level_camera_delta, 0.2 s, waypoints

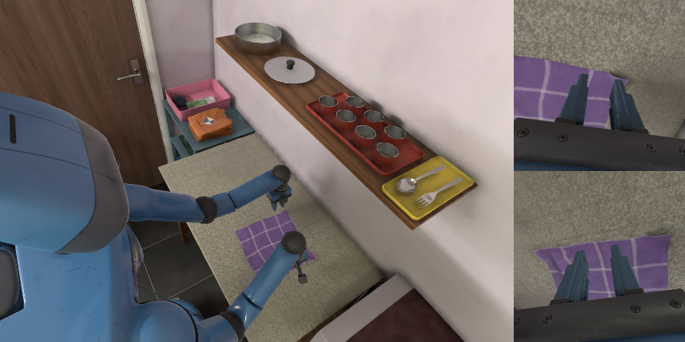R 205 1049 460, 12 99 7, -88 14 -46, 30. L 172 1074 755, 7 100 5, 88 -9 46, 30. Base. Camera 1147, 5 75 66, 100 -7 0

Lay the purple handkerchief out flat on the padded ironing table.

R511501509500500501503 L505498500500500501503 B500500500
